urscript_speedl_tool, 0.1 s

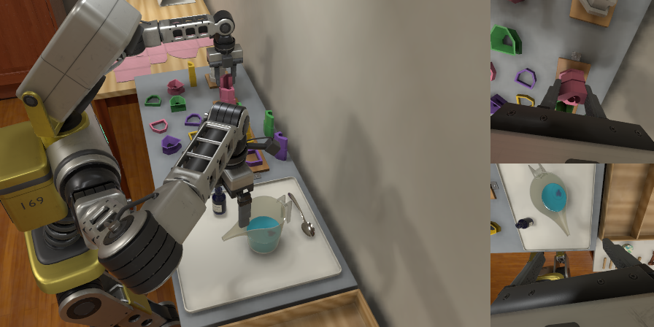R -26 685 594, 0 100 0, 46 0 -89, 110. L -62 838 1264, 0 100 0, 96 0 27, 41. Base. Camera 1806, 0 70 72, 100 -1 0

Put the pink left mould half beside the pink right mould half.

speedl(in_tool([0.000, 0.000, 0.000, 0.00, 0.00, 0.00]), a=5) # right
rq_move(0) # right
speedl(in_tool([-0.030, 0.001, 0.035, 0.00, 0.00, -0.09]), a=5) # left
rq_move(182) # left
set_base([0.000, 0.000, 0.00])
